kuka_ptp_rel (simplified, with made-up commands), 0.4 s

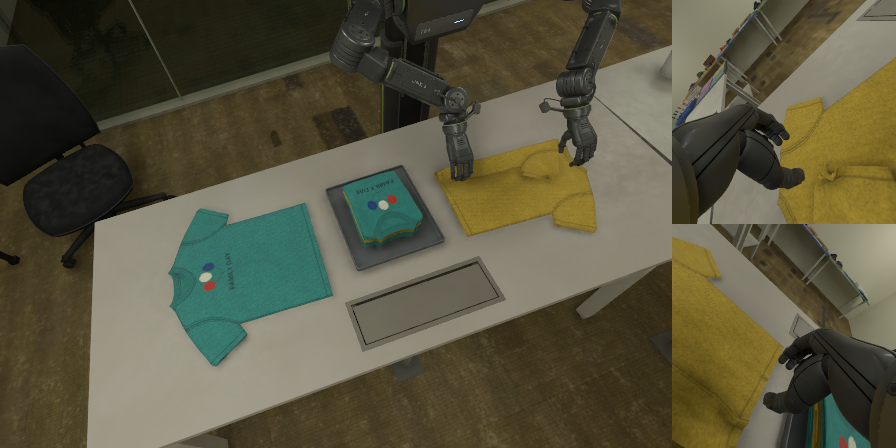R joints 103 37 -123 104 53 -55 89, 575 -154 115, 0 0 -100, 100 -7 0, 41, tips 13 13 104, 18 66 105, 4 66 105, -10 66 102, -23 68 92. L joints 96 30 -115 82 61 -49 68, 649 142 115, 0 0 -100, -100 0 0, 41, tips 13 -13 104, 18 -66 105, 4 -66 105, -11 -66 102, -23 -68 92. Torso joints 668. Base. Camera 1195 -648 997, -54 10 -83, 31 94 -10

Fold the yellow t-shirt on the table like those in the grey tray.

R: PTP_REL {A1 -0.31, A2 -0.37, A3 0.00, A4 -0.95, A5 0.40, A6 0.43, A7 -0.51}
R: GRIP(41.4)
L: PTP_REL {A1 -0.35, A2 -0.47, A3 0.05, A4 -1.13, A5 0.56, A6 0.32, A7 -0.74}
SET_base({forward 44.7, left -3.7, turn_left 0.00})
